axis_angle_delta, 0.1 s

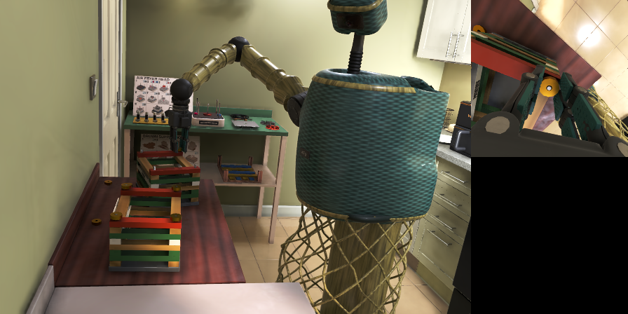R 531 -408 163, 0 0 -100, -99 -15 0, 27. Base. Camera 990 1166 626, -40 -87 -29, -92 39 9

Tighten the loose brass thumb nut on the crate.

position: 0.1 0.1 0.1; rotation: 0.10 -0.94 -0.34 0.5; gripper: 4.4
